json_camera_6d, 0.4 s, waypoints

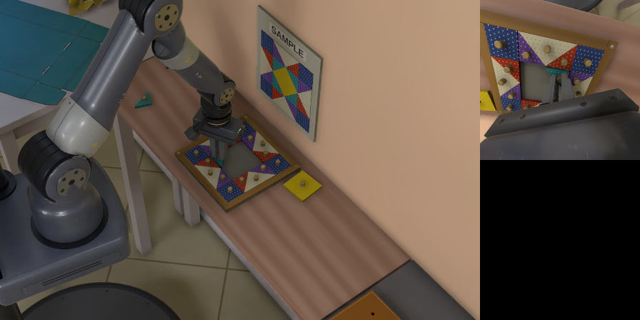R -51 -17 1955, 2 65 76, -90 -32 29, 9. Base. Camera 1496, -1 -65 -76
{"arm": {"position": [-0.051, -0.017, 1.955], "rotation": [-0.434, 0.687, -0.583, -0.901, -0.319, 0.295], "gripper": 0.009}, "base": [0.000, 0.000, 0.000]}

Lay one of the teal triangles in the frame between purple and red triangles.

{"arm": {"position": [-0.053, -0.016, 1.957], "rotation": [-0.434, 0.686, -0.584, -0.901, -0.320, 0.294], "gripper": 0.000}, "base": [0.000, 0.000, 0.000]}
